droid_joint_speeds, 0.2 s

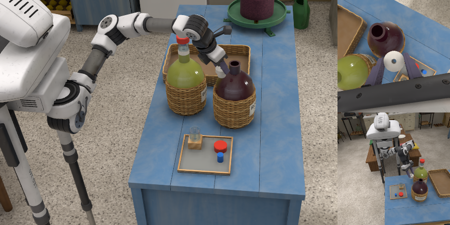R joints -78 114 72 97 89 93 -67, 739 259 1168, 33 32 -89, 70 -71 1, 42. Torso joints 634. Base. Camera 904 -1143 2167, -20 74 -65, 98 19 -7

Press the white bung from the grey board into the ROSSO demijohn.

[0.22, -0.03, -0.04, -0.64, 0.17, 0.27, 0.17, 0.69, -0.004, 0.000, 0.000, 0.00]
